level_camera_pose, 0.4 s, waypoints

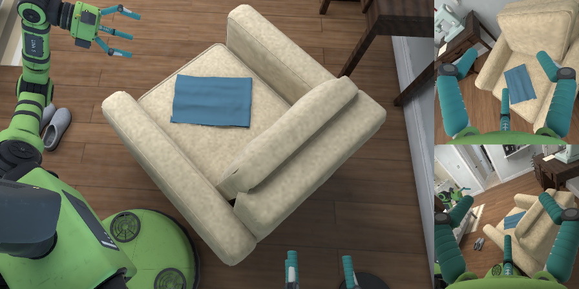R 148 565 34, 2 7 100, 99 -15 -1, 102. L -213 698 578, 91 42 -4, -7 7 -100, 95. Camera 1782, 0 93 37, 100 0 0
R537641259502507600599485499102 L447675394591542496493507400095

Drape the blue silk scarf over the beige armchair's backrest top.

L454706412575564515514507401091
